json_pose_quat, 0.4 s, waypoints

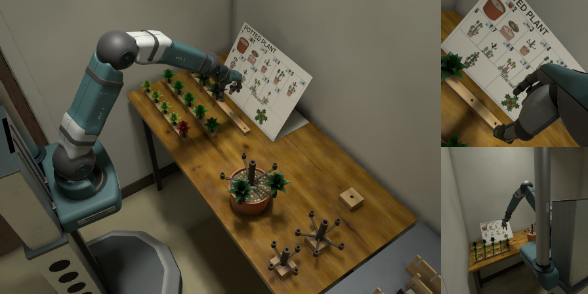R 650 156 943, -1 1 -100, 98 22 -1, 42, tips 15 8 124, 15 86 125, 6 44 74. Base. Camera 104 -806 1976, 29 56 -77, 88 -47 0
{"arm": {"position": [0.650, 0.156, 0.943], "rotation": [0.007, -0.625, -0.780, 0.002], "gripper": 0.042, "thumb": [0.015, 0.008, 0.124], "index": [0.015, 0.086, 0.125], "middle": [0.006, 0.044, 0.074]}, "base": [0.000, 0.000, 0.000]}

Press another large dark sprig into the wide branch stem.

{"arm": {"position": [0.673, 0.307, 0.891], "rotation": [0.017, -0.560, -0.828, -0.011]}}
